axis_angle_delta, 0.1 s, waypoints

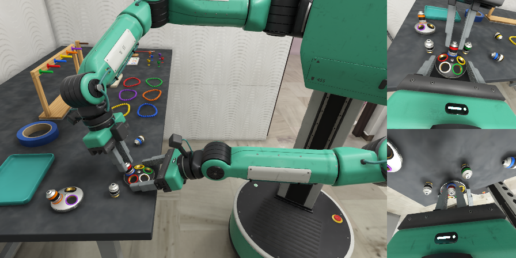R 604 -454 47, -11 32 -94, -96 -28 2, 21. L 589 -414 16, 32 -86 -40, -94 -35 1, 79. Camera 924 -87 471, -73 -39 -56, -50 87 4

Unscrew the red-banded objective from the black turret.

right position: -0.1 -0.1 0.0; rotation: 0.11 -0.32 0.94 52.5; gripper: 1.3
left position: 0.0 0.0 0.0; rotation: 0.48 -0.76 -0.43 0.3; gripper: 7.0
